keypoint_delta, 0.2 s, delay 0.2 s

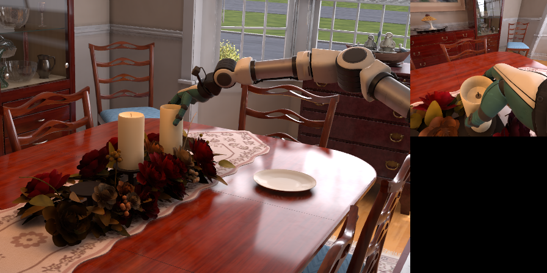R -87 447 1737, -53 82 -21, -37 0 93, 85, tips 15 -2 124, 21 96 126, 4 101 125, -12 102 122. Camera 1406, 1 28 96, 100 -5 0

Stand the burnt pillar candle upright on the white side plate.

R500500500495500514506500487t500508500i500495500m500491500r500493500
